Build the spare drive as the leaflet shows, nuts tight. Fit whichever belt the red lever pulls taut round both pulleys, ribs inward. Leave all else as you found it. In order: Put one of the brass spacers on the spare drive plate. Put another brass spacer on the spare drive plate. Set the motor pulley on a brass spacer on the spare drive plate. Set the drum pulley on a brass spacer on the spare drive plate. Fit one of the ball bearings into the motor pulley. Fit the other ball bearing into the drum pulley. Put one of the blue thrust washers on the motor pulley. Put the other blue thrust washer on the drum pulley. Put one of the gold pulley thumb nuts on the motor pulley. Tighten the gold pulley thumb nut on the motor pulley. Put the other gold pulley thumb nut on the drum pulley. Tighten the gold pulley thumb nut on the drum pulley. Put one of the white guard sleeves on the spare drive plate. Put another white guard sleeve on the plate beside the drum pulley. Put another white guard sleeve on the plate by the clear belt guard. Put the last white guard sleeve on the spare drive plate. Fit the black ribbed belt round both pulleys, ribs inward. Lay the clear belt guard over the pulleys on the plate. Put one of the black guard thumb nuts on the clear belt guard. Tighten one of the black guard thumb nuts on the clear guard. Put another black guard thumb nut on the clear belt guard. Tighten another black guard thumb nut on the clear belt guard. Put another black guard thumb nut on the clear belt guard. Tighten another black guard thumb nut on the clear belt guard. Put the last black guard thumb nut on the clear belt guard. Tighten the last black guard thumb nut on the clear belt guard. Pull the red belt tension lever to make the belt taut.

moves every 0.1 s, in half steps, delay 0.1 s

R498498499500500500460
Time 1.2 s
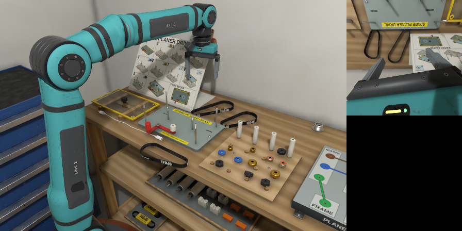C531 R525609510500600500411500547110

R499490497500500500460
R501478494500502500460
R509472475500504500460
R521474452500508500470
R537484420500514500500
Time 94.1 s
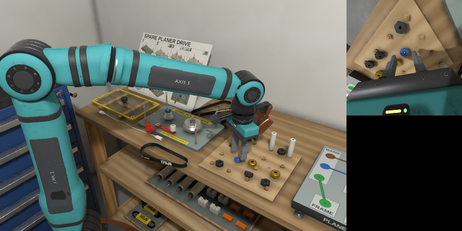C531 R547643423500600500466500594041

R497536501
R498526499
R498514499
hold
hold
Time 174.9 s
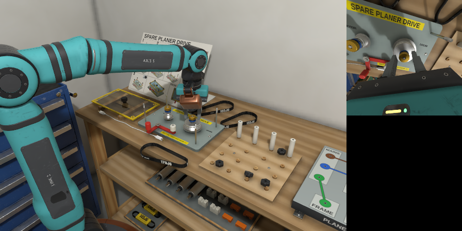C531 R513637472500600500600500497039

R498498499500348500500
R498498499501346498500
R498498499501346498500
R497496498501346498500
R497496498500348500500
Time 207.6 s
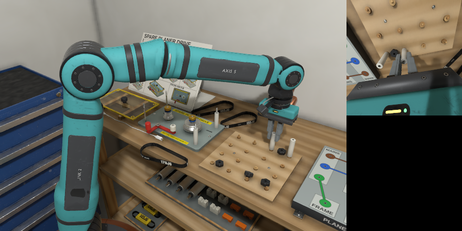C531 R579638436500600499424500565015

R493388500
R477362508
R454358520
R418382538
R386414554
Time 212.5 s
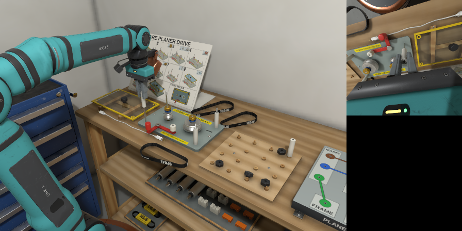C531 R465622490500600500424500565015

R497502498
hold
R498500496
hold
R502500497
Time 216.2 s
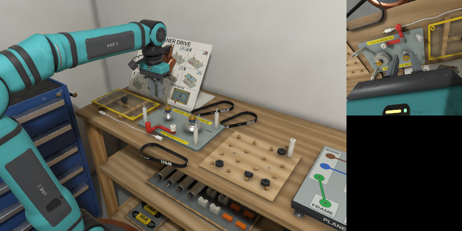C531 R483616481500600501424499565030

R661500413498500499500
R661498413
R661500413
R661500413
R661500413
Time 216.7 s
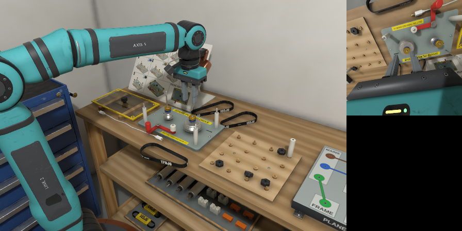C531 R517615464499600501424499565030

R660500414
R662500415
R662500415
R660500414
R661500413
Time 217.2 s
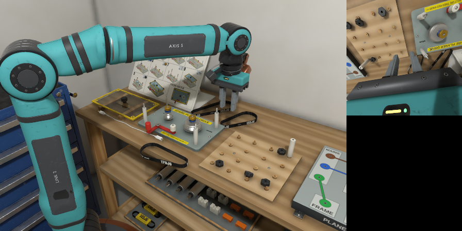C531 R545615450500600501424499565030

R660500414
R657500415
R647500421
R633506429
R602526443
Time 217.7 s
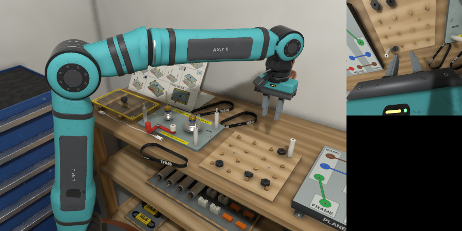C531 R576615434500600501424499565030

R570550462
R538562478
R515560490
R503540495
R499520497
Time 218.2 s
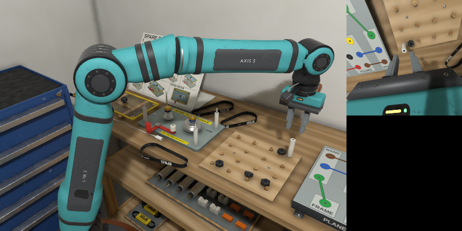C531 R590624426500600500424500565030

hold
hold
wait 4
R496496500
R495496501
hold
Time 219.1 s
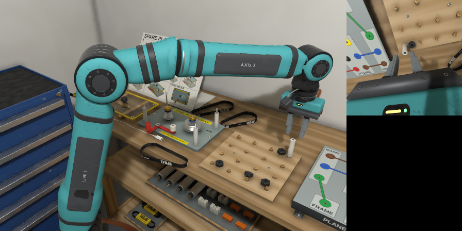C531 R590627426500600500424500565030

hold
hold
R498496499
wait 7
R497512501
R497528501
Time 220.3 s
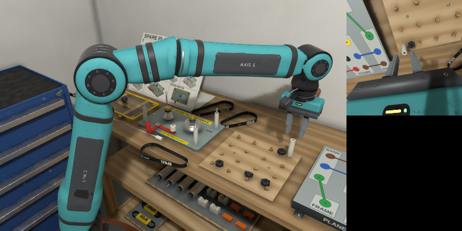C531 R590627426500600500424500565030

R497544501
R498550499
R498548499
R498540499
R498526499
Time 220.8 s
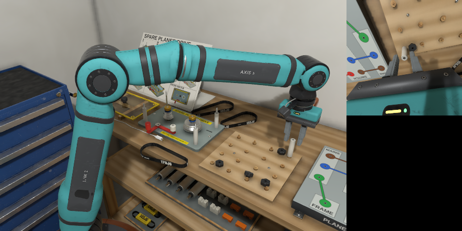C531 R590635426500600500424500565030

hold
hold
hold
hold
R497498501500500500470
hold
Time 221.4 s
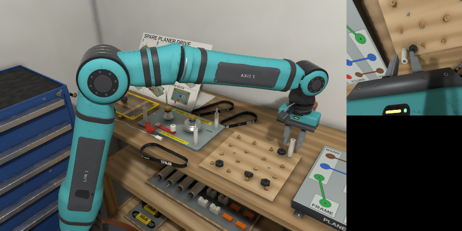C531 R590638426500600500424500565020

hold
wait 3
R497480498
R497456498
R497414498
R494378503
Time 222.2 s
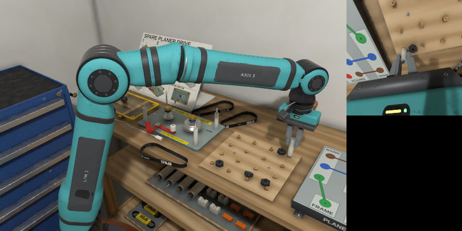C531 R590635426500600500424500565015

R475356520
R449354540
R416384570
R391422594
R373460609
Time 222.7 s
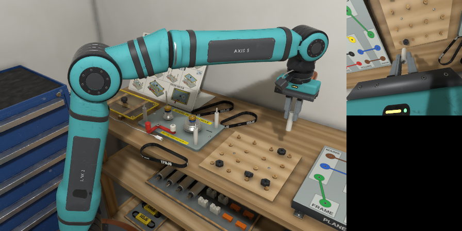C531 R585612431500600500424500565015

R366482617
R363494618
R361498618
R361500618
R361500618
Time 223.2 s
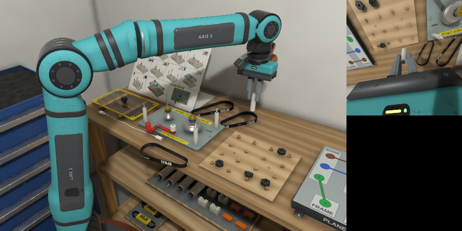C531 R557607456500600499424501565015

R361498618
R361498618
R360498620
R361498621
R361500621
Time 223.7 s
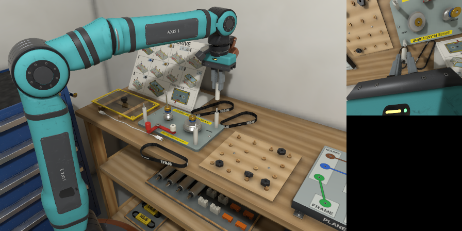C531 R531607479501600499424501565015

R361500621
R361500621
R362500619
R365498614
R375500606
